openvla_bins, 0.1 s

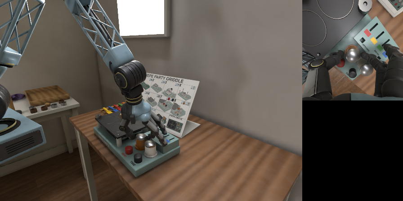R -44 148 734, 9 83 54, 99 0 -16, 50, tips 0 -38 176, 30 97 174, 0 35 178, -30 102 173. Base. Camera 484, -3 -94 -34

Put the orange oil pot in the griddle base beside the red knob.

128 128 128 128 128 128 83 128 128 128 128 136 124 128 128 128 128 136 124 128 128 128
